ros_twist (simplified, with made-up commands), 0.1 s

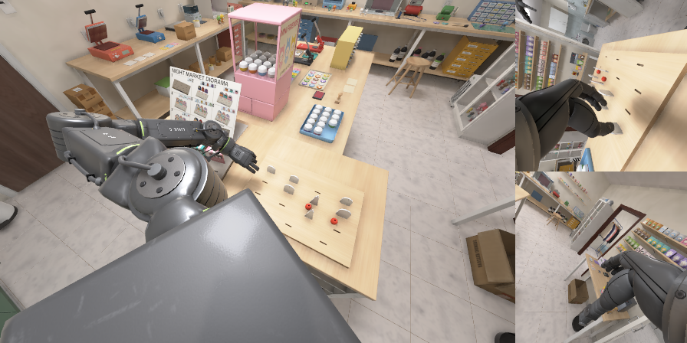R 479 -349 1313, 39 0 -92, 92 0 39, 81, tips 13 -10 103, 18 89 104, 3 90 105, -11 90 102, -24 88 86. L 293 423 942, 46 2 -89, -27 96 -11, 30, tips 12 -18 105, 20 -61 105, 5 -60 106, -8 -34 55, -18 -32 50. Base. Head 57 54. Camera 91 62 1474, 32 50 -80, 84 -55 0

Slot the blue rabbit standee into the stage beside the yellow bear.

right_twist: {linear: {x: 0.003, y: 0.002, z: -0.001}, angular: {x: 0.00, y: 0.00, z: 0.00}}
right_gripper: {position: 0.081}
right_thumb: {thumb_x: 0.000, thumb_y: 0.000, thumb_z: 0.000}
right_index: {index_x: 0.000, index_y: 0.000, index_z: 0.000}
right_middle: {middle_x: 0.000, middle_y: 0.000, middle_z: 0.000}
right_ring: {ring_x: 0.000, ring_y: 0.000, ring_z: 0.000}
right_little: {little_x: 0.000, little_y: 0.000, little_z: 0.000}
left_twist: {linear: {x: 0.096, y: -0.117, z: -0.005}, angular: {x: 0.11, y: -0.10, z: -1.24}}
left_gripper: {position: 0.030}
left_thumb: {thumb_x: 0.000, thumb_y: 0.000, thumb_z: 0.000}
left_index: {index_x: 0.000, index_y: 0.000, index_z: 0.000}
left_middle: {middle_x: 0.000, middle_y: 0.000, middle_z: 0.000}
left_ring: {ring_x: 0.000, ring_y: 0.000, ring_z: 0.000}
left_little: {little_x: 0.000, little_y: 0.000, little_z: 0.000}
cmd_vel: {linear: {x: 0.000, y: 0.000}, angular: {z: 0.00}}
head: {pan: 0.00, tilt: 0.00}
